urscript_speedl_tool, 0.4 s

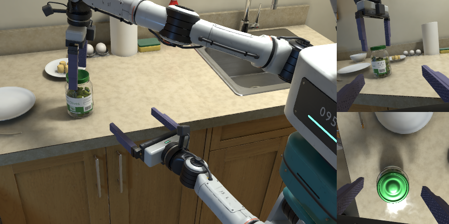R -248 583 1023, -10 99 0, 1 0 100, 128. L -65 643 878, -61 0 79, 79 1 61, 128. Camera 722, 3 57 82, 100 -5 0

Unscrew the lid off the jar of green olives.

speedl(in_tool([0.000, 0.000, 0.003, 0.00, 0.00, 0.02]), a=5) # right
rq_move(80) # right
speedl(in_tool([0.000, 0.000, 0.000, 0.00, 0.00, 0.00]), a=5) # left
rq_move(0) # left
